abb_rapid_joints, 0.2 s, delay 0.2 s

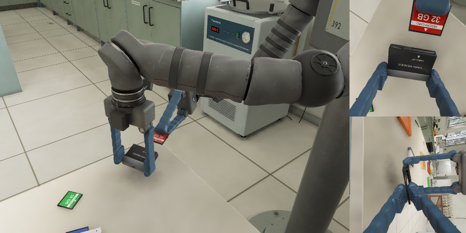R joints 22 9 -30 98 -147 46 -126, 631 63 70, 63 73 -25, 17 19 97, 2. L joints 74 7 -56 40 94 -118 114, 712 141 52, 2 1 -100, -75 66 0, 68. Camera 726 647 492, -18 -82 -54, -98 22 -1
T_ROB_R: MoveAbsJ [21.8,9.4,-29.8,97.8,-147.3,46.1,-125.6], vmax, fine, tool0;
T_ROB_R: g_MoveTo 1.6;
T_ROB_L: MoveAbsJ [73.9,6.9,-56.1,39.7,94.0,-118.2,114.5], vmax, fine, tool0;
T_ROB_L: g_MoveTo 68.2;

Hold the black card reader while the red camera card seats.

T_ROB_R: MoveAbsJ [23.1,7.8,-30.5,94.7,-147.2,44.7,-126.0], vmax, fine, tool0;
T_ROB_R: g_MoveTo 0.1;
T_ROB_L: MoveAbsJ [73.6,7.1,-56.2,41.1,94.4,-118.9,115.8], vmax, fine, tool0;
T_ROB_L: g_MoveTo 58.4;
